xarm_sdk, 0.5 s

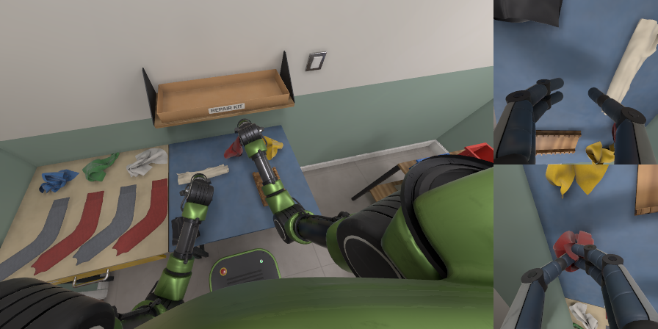R 673 -136 968, 34 0 -94, -94 7 -34, 0, tips 0 -8 144, 12 2 146, -12 4 147. L 457 93 902, 14 0 -99, 98 16 14, 36, tips 0 27 145, 12 -26 147, -12 -26 147. Base. Camera 100 -16 1669, 51 -12 -85, -23 -97 0
right.set_servo_cartesian([673.0, -136.4, 967.6, -160.2, 1.4, -93.8])
right.set_gripper_position(0)
right.move_thumb(0.0, -7.8, 144.3)
right.move_index(11.5, 2.4, 145.8)
right.move_middle(-11.5, 3.7, 146.6)
left.set_servo_cartesian([456.7, 92.8, 902.4, 172.2, 1.3, 99.4])
left.set_gripper_position(246)
left.move_thumb(0.0, 27.5, 145.4)
left.move_index(11.5, -26.1, 146.6)
left.move_middle(-11.5, -26.1, 146.7)
base.move(0.0, 0.0, 0.0)

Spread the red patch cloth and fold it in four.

right.set_servo_cartesian([655.7, -124.2, 1028.2, -153.9, 1.9, -94.1])
right.move_thumb(0.0, 18.1, 128.6)
right.move_index(11.5, -17.9, 134.2)
right.move_middle(-11.5, -17.9, 134.3)
left.set_servo_cartesian([456.7, 92.7, 902.4, 172.2, 1.3, 99.4])
left.move_index(11.5, -26.2, 146.6)
left.move_middle(-11.5, -26.2, 146.7)
